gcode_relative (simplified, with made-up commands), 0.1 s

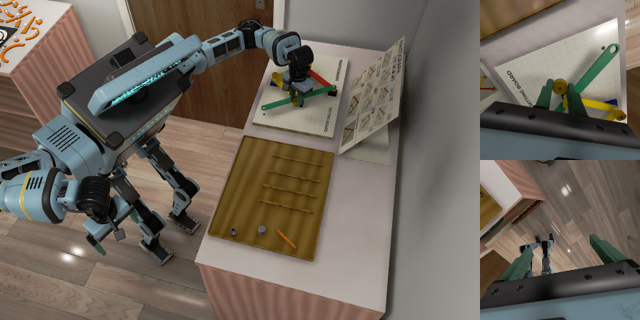R 394 -338 236, 0 0 -100, 0 -100 0, 110. L 438 488 108, 0 0 -100, -98 19 0, 27. Base. Camera 994 -493 1239, -39 45 -80, 78 62 -4

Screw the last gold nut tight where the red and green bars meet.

T2 G91 G1 X6.1 Y21.2 Z-0.1 A-0.3 B0.2 C4.3 S21.2
